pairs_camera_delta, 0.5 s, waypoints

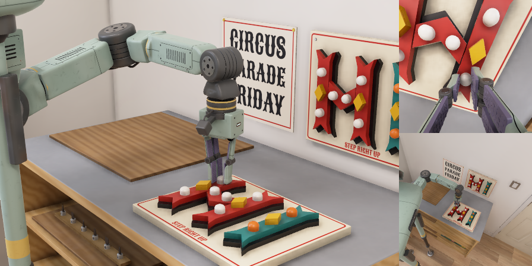R 49 90 1368, 1 95 30, -84 -15 52, 19. Base. Camera 556, -1 -95 -30

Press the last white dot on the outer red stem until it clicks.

position x=-1 y=-5 z=-1 grip=+10 | base forward=+0 left=+0 turn_left=+0.0
